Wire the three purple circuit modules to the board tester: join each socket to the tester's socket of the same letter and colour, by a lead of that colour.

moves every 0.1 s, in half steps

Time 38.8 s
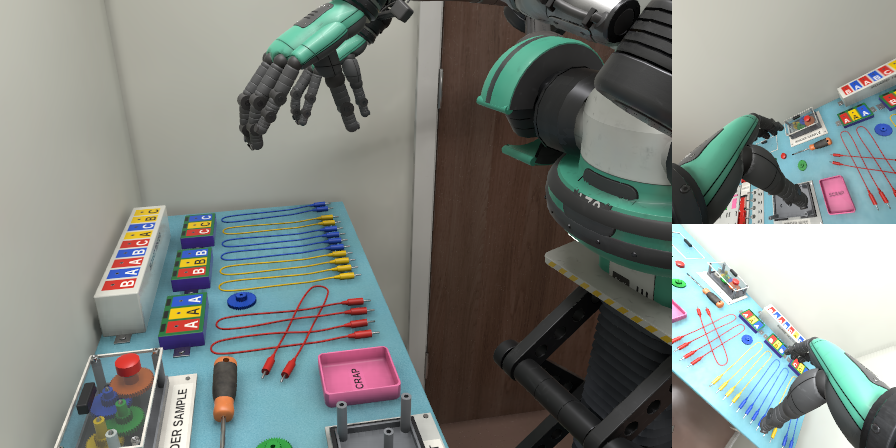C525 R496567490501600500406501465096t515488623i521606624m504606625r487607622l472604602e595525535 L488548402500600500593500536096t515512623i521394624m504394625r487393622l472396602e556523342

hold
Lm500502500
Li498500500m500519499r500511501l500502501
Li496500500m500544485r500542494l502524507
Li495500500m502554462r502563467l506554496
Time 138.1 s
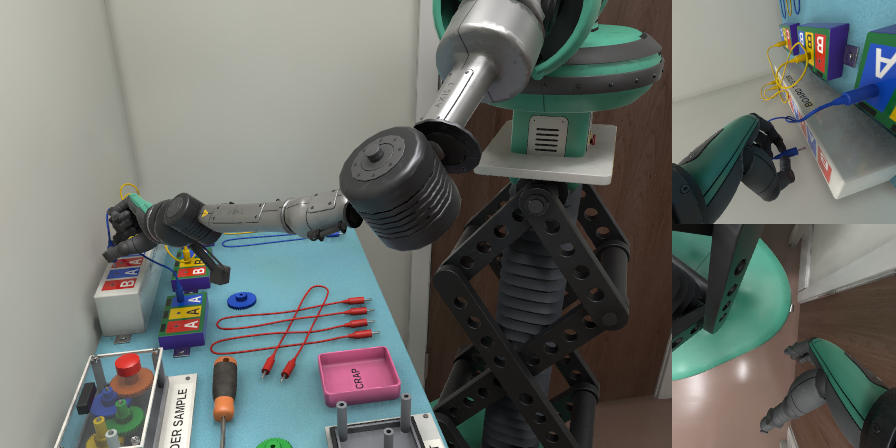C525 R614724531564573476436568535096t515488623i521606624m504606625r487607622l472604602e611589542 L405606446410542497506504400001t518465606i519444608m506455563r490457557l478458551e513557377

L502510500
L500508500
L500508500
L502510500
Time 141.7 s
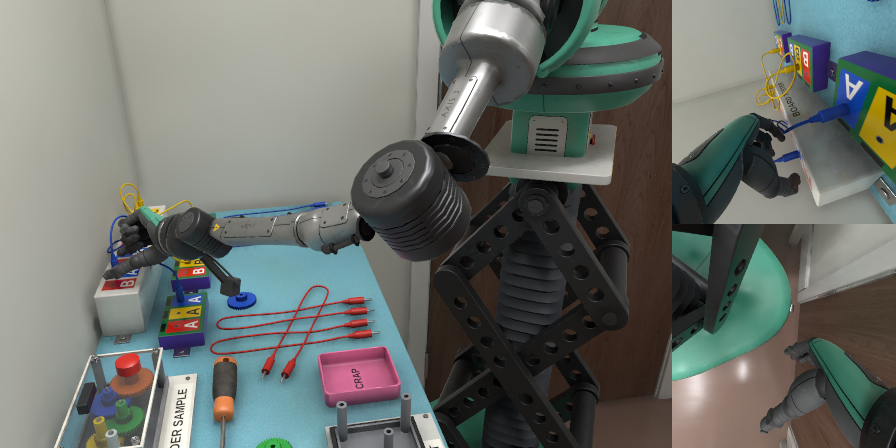C525 R614724530564573476436568535096t515488623i521606624m504606625r487607622l472604602e611589542 L408612446410543497506505400036t516487623i516417624m506456570r490460564l478460556e516561378

L561450524500498472500m500501505r500500502l500500502
L577448543499496460500t500502500
L587454556499494452500r500500501l500500502e471430478
L596462566497494448500
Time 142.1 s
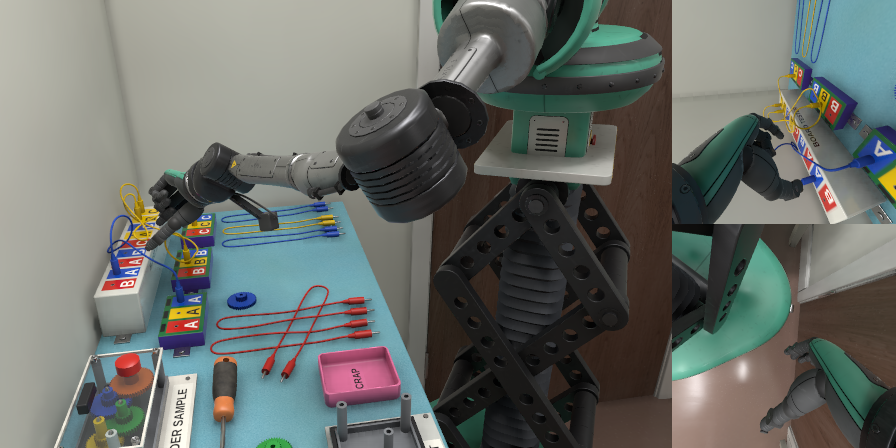C525 R614724530564573476436568535096t515488623i521606624m504606625r487607622l472604602e611589542 L423603454424565494510502401047t515496623i515410624m506457575r490460566l478460558e512547370

L601472575498496446500
L603482579498496444500l501500501
L603490583498494442500
L601498583498494444500l500501501
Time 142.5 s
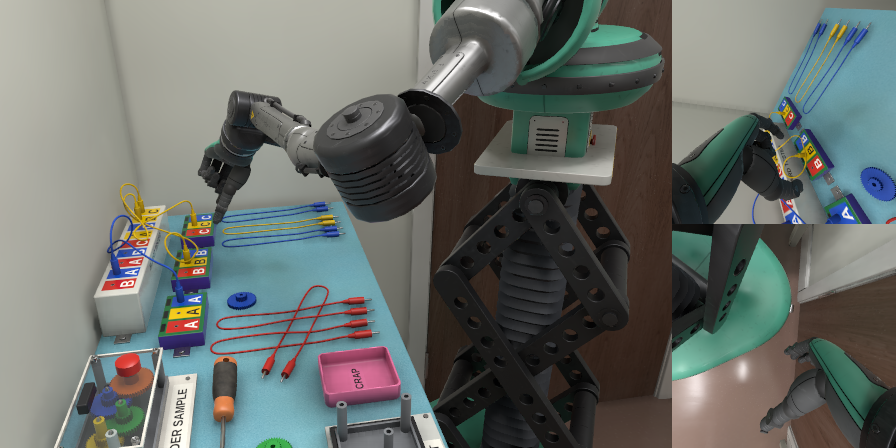C525 R614724531564573476436568536096t515488623i521606624m504606625r487607622l472604602e611589542 L449600472460591489514494401047t515496623i515410624m506457575r490460566l479460559e507549376

L599508583498494444500
L597516583498494444500
L595524580498494444500
L593536578500494444500
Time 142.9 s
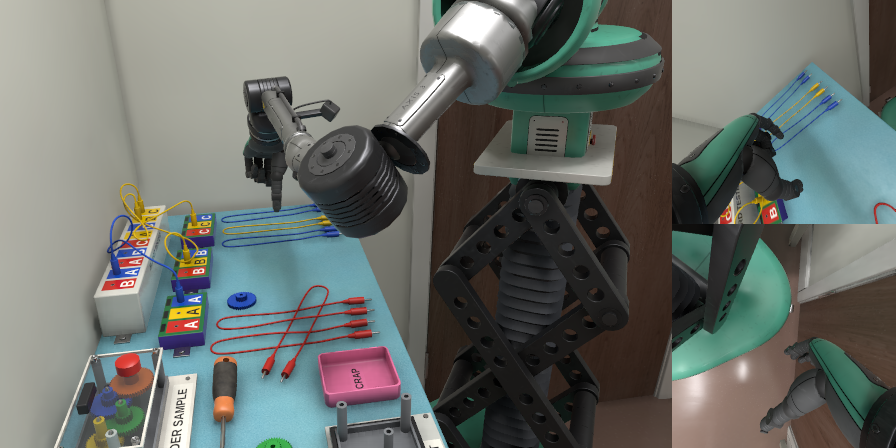C525 R614724531564573476436568535096t515488623i521606624m504606625r487607622l472604602e611589542 L471604489500599487515487402047t515496623i515410624m506457575r490460566l478461560e502560391

L589548576500494446500l501500500
L580558567499496450500
L568564557499496454500
L548566539499496460500
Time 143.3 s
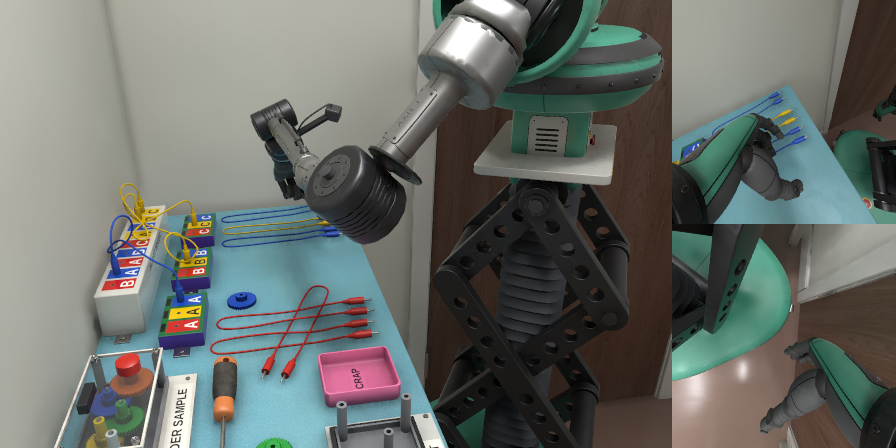C525 R614724531564573476436568535096t515488623i521606624m504606625r487607622l472604602e611589542 L487615501532594486512482402047t515496623i515410624m506457575r490460566l479461560e503570406

L528560526500496470500
L513548513499496482500
L506534504501498490500
L500518500
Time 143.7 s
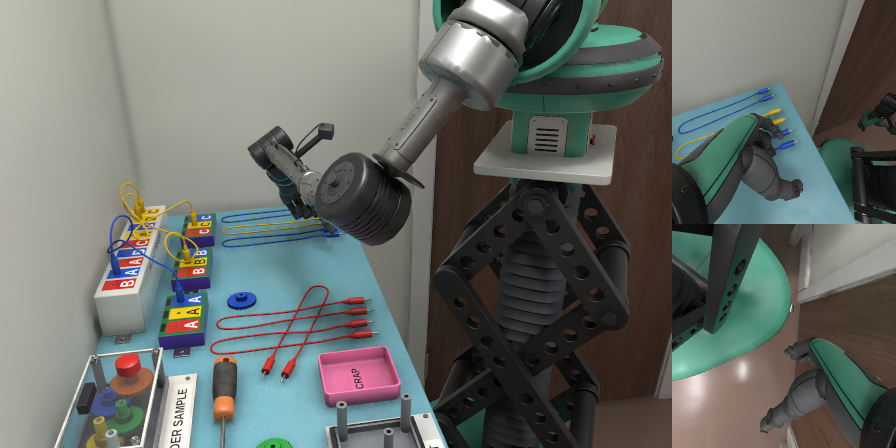C525 R614724531564573476436568535096t515488623i521606624m504606625r487607622l472604602e611589542 L491626505547587487511479403047t515496623i515410624m506457575r490460566l479461560e505574412

hold
hold
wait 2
L500510500
L500522500
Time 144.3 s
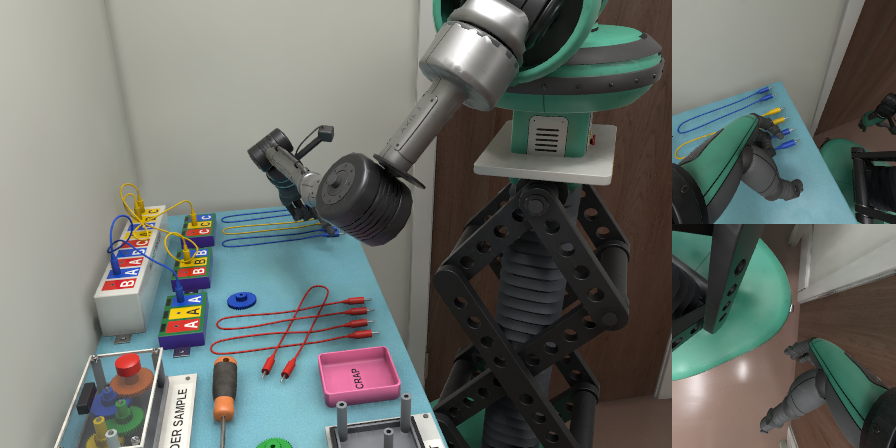C525 R614724531564573476436568535096t515488623i521606624m504606625r487607622l472604602e611589542 L491627505547587487511480403047t515496623i515410624m506457575r490460566l479461560e506575412

L502526500
L500520498
L501510490
L501504478
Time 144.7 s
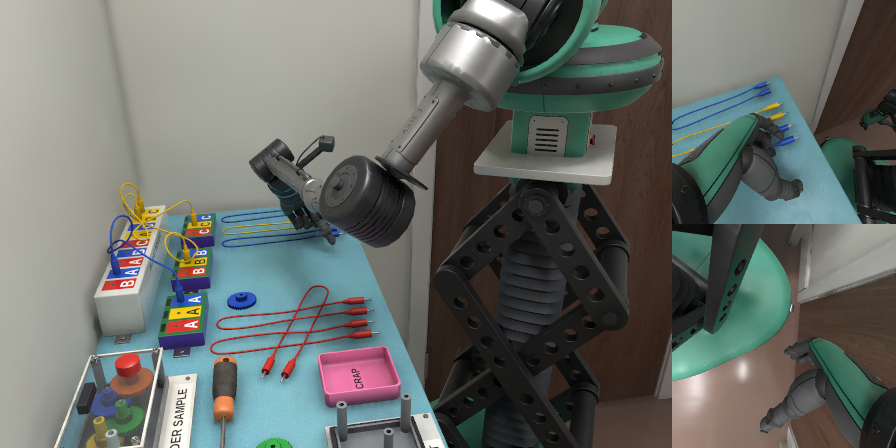C525 R614724531564573476436568535096t515488623i521606624m504606625r487607622l472604602e611589542 L491631504547587487511479403047t515496623i515410624m506457575r490460566l479461560e507575412

L502500464
L505500454i500501500
L505500448
L505498452
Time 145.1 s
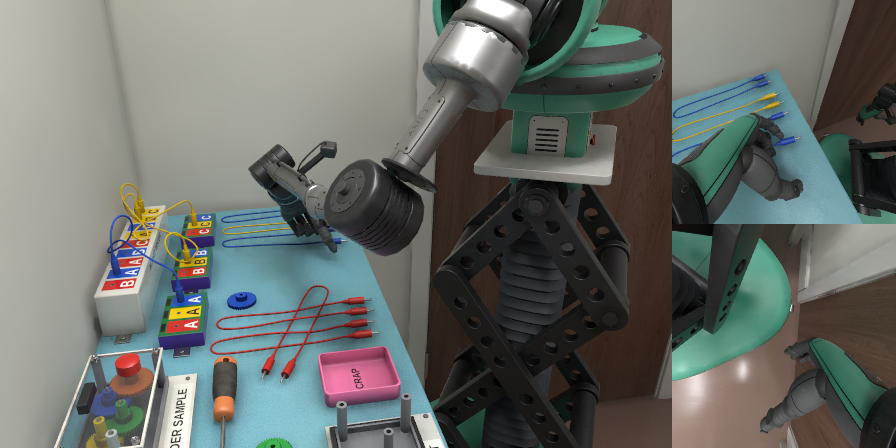C525 R614724531564573476436568535096t515488623i521606624m504606625r487607622l472604602e611589542 L492631497547587487511480403047t515496623i515410624m506457575r490460566l479461560e508574404

L502490476
L497480508
L495476552
L491478584498498500500
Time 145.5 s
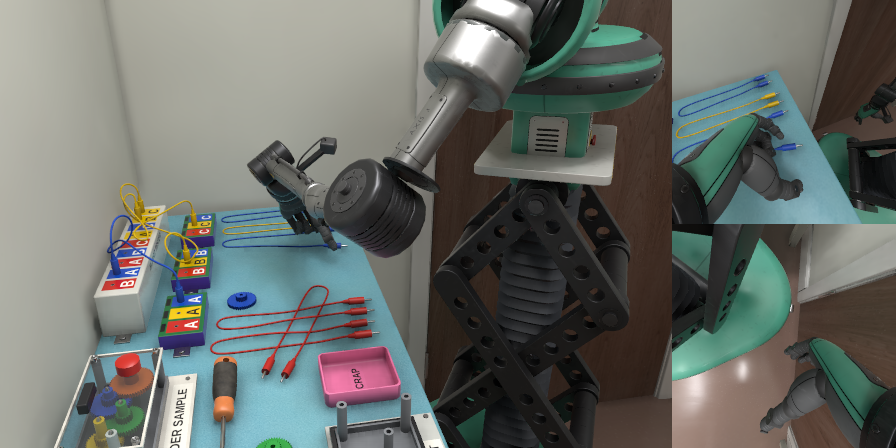C525 R614724530564573476436568536096t515488623i521606624m504606625r487607622l472604602e611589542 L492628494547587487511480403047t515496623i515411624m506457575r490460566l479461560e508574404

L490486590498496500500
L491494576500496500500
L495498544
hold
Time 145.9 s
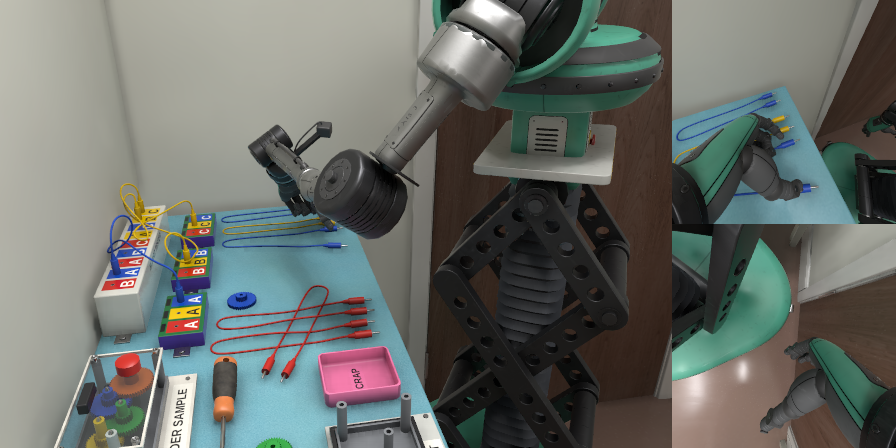C525 R614724531564573476436568535096t515488623i521606624m504606625r487607622l472604602e611589542 L490626512548587488513479403047t515496623i515411624m506457575r490460566l479461560e505575418

hold
L500500498
hold
hold
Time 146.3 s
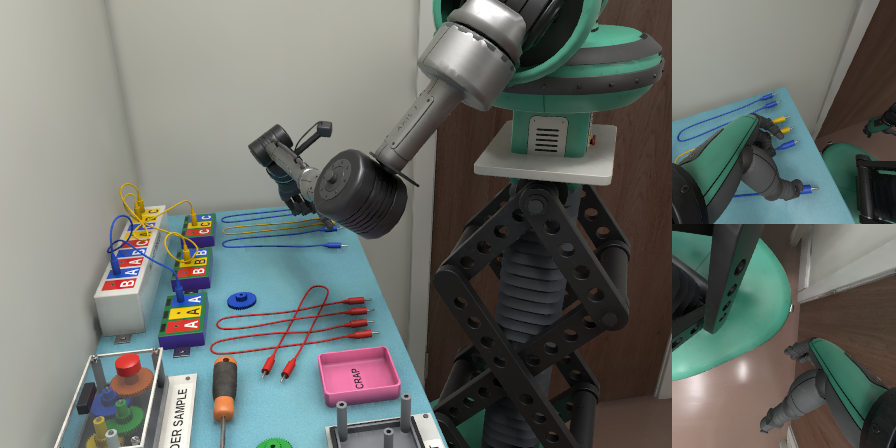C525 R614724530564573476436568535096t515488623i521606624m504606625r487607622l472604602e611589542 L490626511547587488513479403047t515496623i515411624m506457575r490460566l479461560e505575418

L500512498
L500522496
L500524496
L500520498
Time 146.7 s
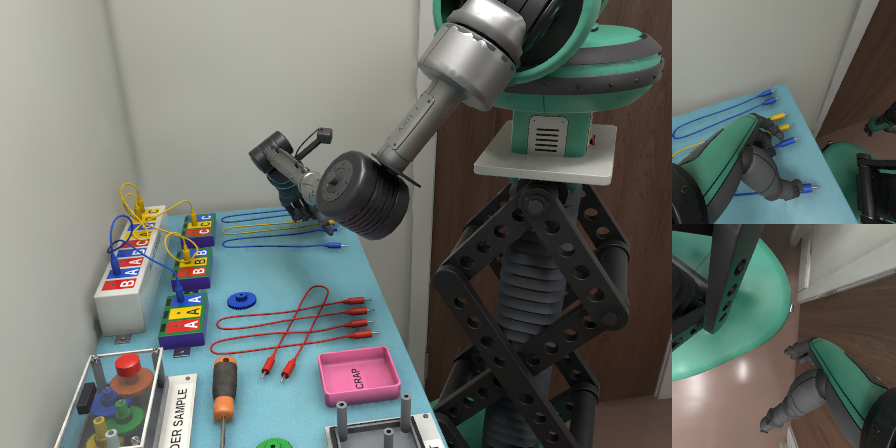C525 R614724531564573476436568535096t515488623i521606624m504606625r487607622l472604602e611589542 L490629511547587488513479403047t515496623i515411624m506457575r490460566l479461560e505576418

L500512494
L503504490
L503500482
L503500478
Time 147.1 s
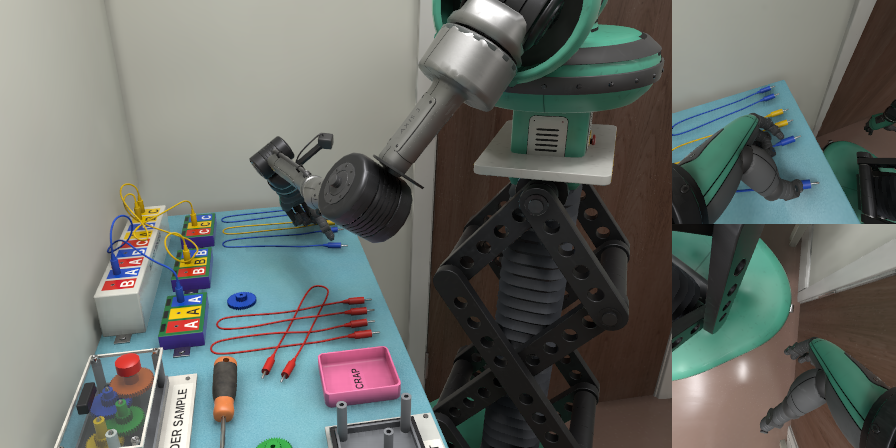C525 R614724531564573476436568535096t515488623i521606624m504606625r487607622l472604602e611589542 L491631509547587488513479403047t515496623i515411624m506457575r490460566l479461560e506576416

L501500484
L500500494
Li499500500
hold
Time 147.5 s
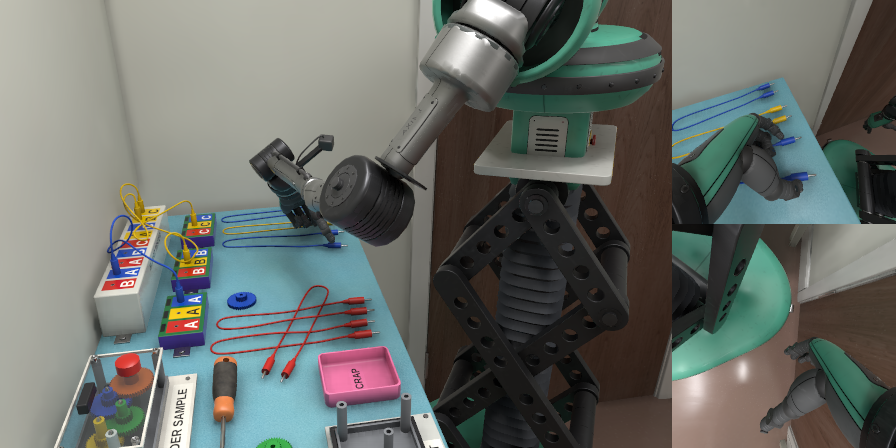C525 R614724531564573476436568535096t515488623i521606624m504606625r487607622l472604602e611589542 L491631507547587488513479403047t515496623i515411624m506457575r490460566l479461560e507576414

Lt500499498i500502495
L500504506t500496493i500505492
L501510512i500504492
L501512514t500495492i500504492
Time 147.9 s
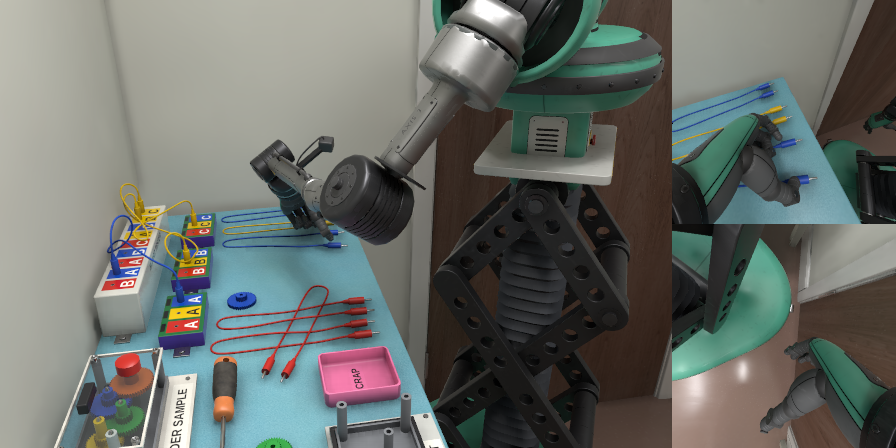C525 R614724530564573476436568535096t515488623i521606624m504606625r487607622l472604602e611589542 L491632508547587488513479403040t515491617i515417616m506457575r490460566l479461560e507576416

L503510512t500494491i500504492
L503510510504500500500t500494492i501505493
L501512508510500503500t500495494i501505496
L502510506512498503500t501496497i501505499
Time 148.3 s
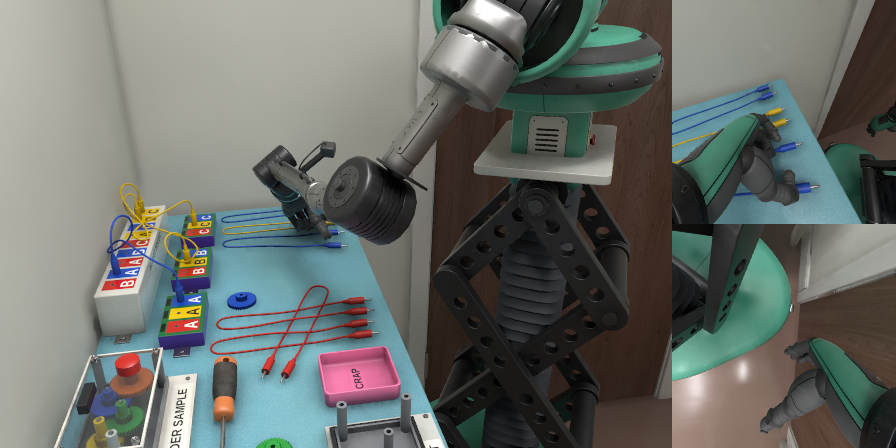C525 R614724531564573476436568535096t515488623i521606624m504606625r487607622l472604602e611589542 L491635511547588492514483402029t516484607i516423607m506457575r490460566l479461560e508577417

L500508506512498501500t501496498i501505500
L502506506512500501500t501495499i501505500
L501506508512500503500t500495500i500505500
L499506508512500503500i500505500
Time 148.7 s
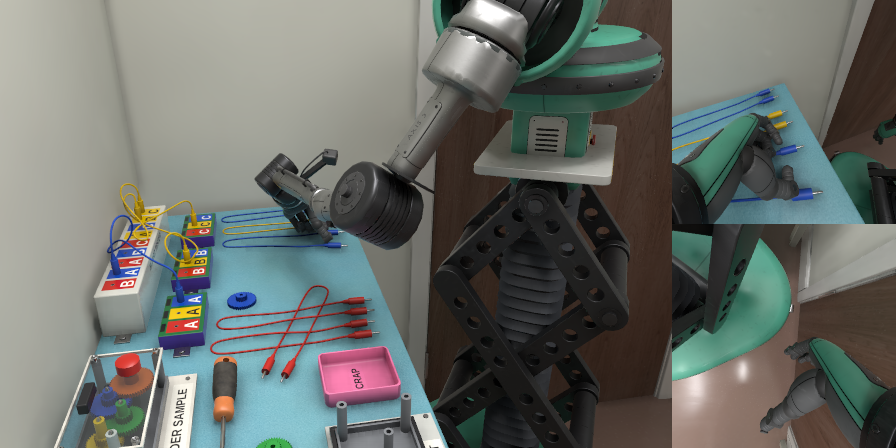C525 R614724531564573476436568535096t515488623i521606624m504606625r487607622l472604602e611589542 L491636513545589499514492401020t516478606i517430608m506457575r490460566l479461560e510578416

L500506506510500501500t500498500i500505500
L500506506510500501500i501505500
L502508506510500501500t500497500i501505500
L502504504508500501500t501496500i501505500
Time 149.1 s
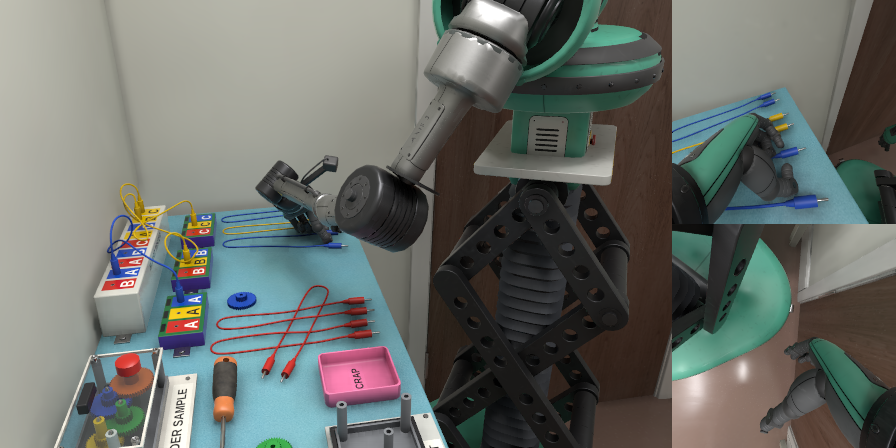C525 R614724531564573476436568535096t515488623i521606624m504606625r487607622l472604602e611589542 L491637514545589505514498401015t517476606i518436608m506457575r490460566l479461560e511579416

Lt500496500i500505500
Lt500496500i500505500
Lt500496500i501505500
Lt500496500i501505500
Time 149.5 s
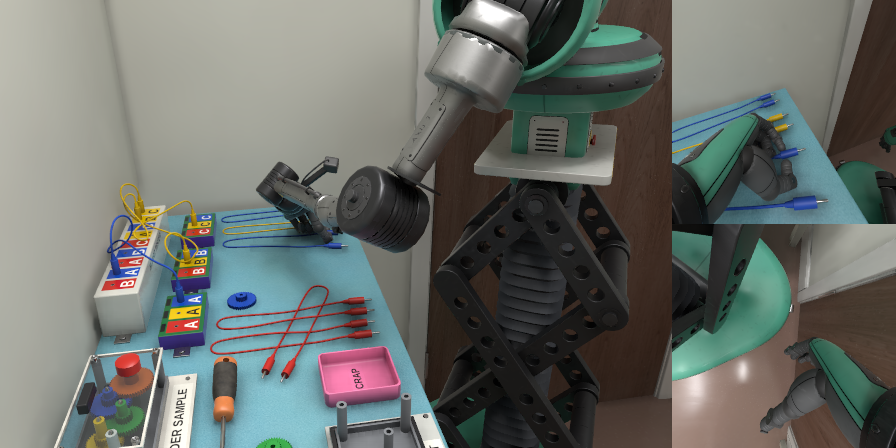C525 R614724531564573476436568535096t515488623i521606624m504606625r487607622l472604602e611589542 L491637514545589506514500401006t518471606i519442608m507457575r490460566l479461560e512580416

Lt500496500i501505500
Lt499496500i500505500
Lt499500500i500501500
Lt500497499i500503498m500500498r500500499l500500499
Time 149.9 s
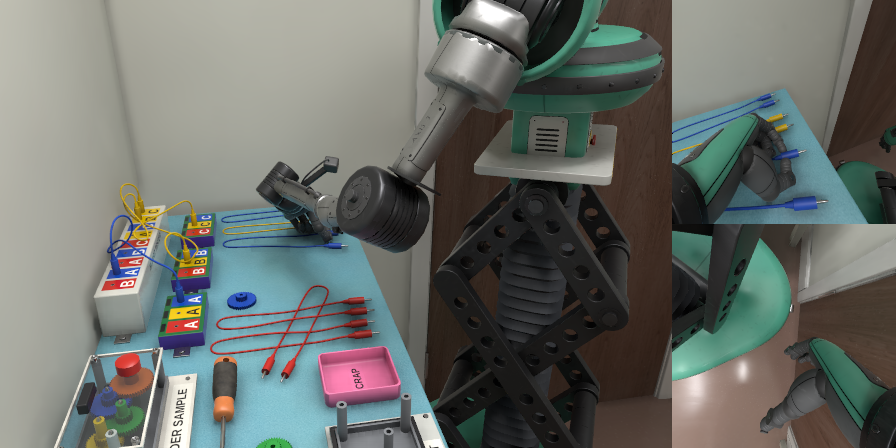C525 R614724531564573476436568535096t515488623i521606624m504606625r487607622l472604602e611589542 L491637514545589506514500401002t518468606i519445608m507457575r490460566l479461560e512580416

Lt501495497i501505496m500500497r500500497l500500497
Lt500494497i501506496m500500497l501500497
Lt500496498i501505497m500500497r500500497
L500498502t499500499i500502499m500500497r500500497l501499497
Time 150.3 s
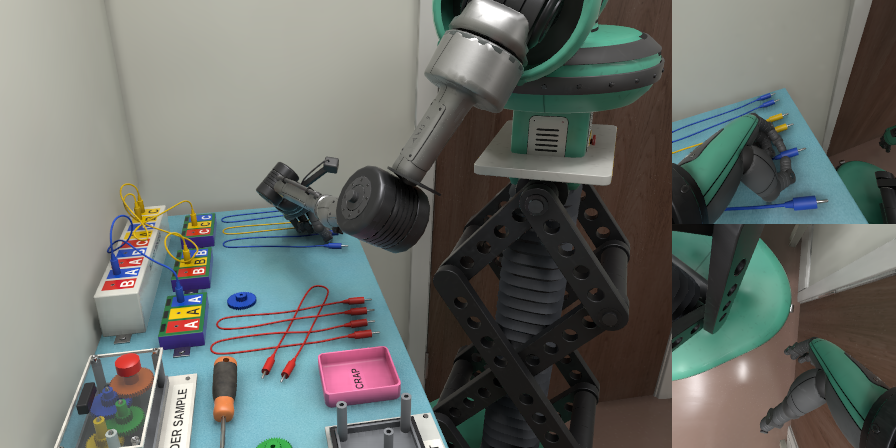C525 R614724530564573476436568535096t515488623i521606624m504606625r487607622l472604602e611589542 L491637514545589506514500401000t518466606i519445608m507457571r490460563l479461556e512580416

L500490502500500502500i500503498m500500497r500500497
L498476502500500504500m500500497r500500497l500500498
L494458502497498510500m500500497r500499498l500499498
L488444501495496520500i501503499m500499498
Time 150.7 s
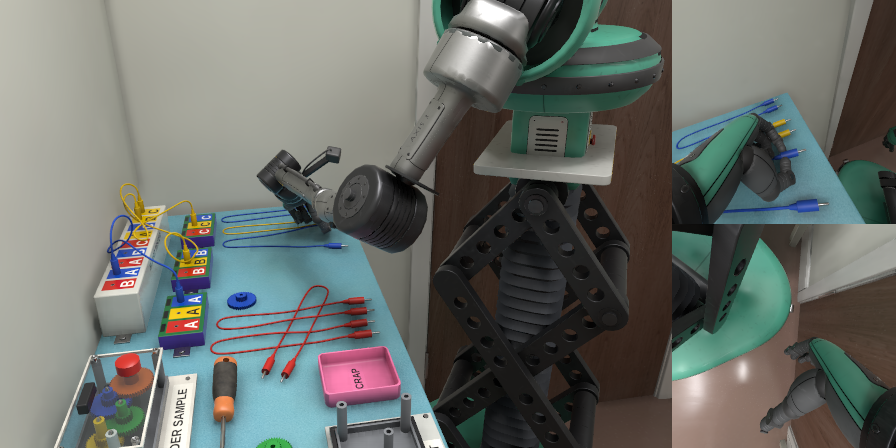C525 R614724531564573476436568535096t515488623i521606624m504606625r487607622l472604602e611589542 L490631514540592505515499401002t518467606i519445607m507457567r490460559l479460553e511579414

L478434505490492529500l500499499
L463426510488492537500t500498499i501504498m500499499r499499499
L447426515487490545500t500497499m500500498r499499498l500499499
L433434518487490549500t500497498i500505497m500500498
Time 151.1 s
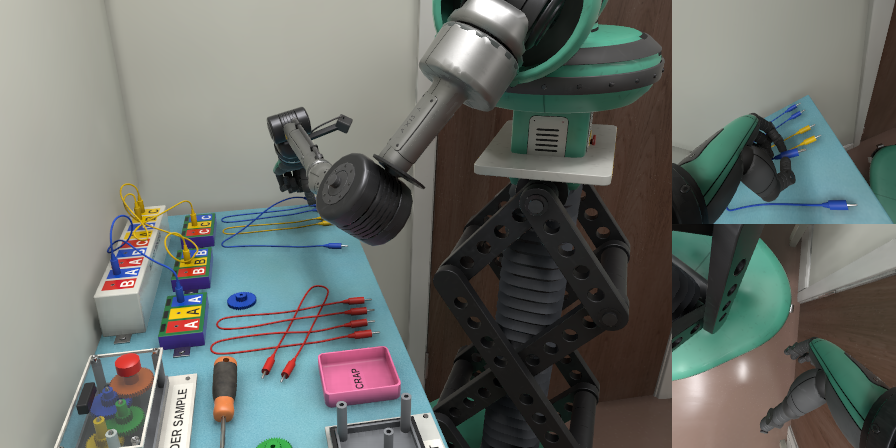C525 R614724531564573476436568535096t515488623i521606624m504606625r487607622l472604602e611589542 L482619516516599500521496402002t518467606i519445608m507455565r490459558l479459552e506575413

L423444519485490549500t500496498i501506497m500500498r500499498
L416452521485490549500t500497498i501505497l500500499
L412462520485490549500t500498498r500499499
L410472520485490549500
